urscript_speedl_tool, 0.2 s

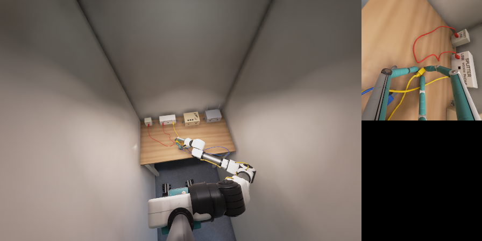R -38 1208 480, -61 69 38, 16 -37 92, 23, tips 0 -18 199, 16 9 200, -14 10 200. Base. Camera 1226, 0 86 51, 100 0 0

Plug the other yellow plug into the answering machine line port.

speedl(in_tool([0.000, 0.000, 0.000, 0.00, 0.00, 0.00]), a=5)
rq_move(224)
set_thumb([0.000, 0.029, 0.001])
set_index([0.019, 0.013, 0.000])
set_middle([0.028, -0.035, -0.010])
set_base([0.000, 0.000, 0.00])
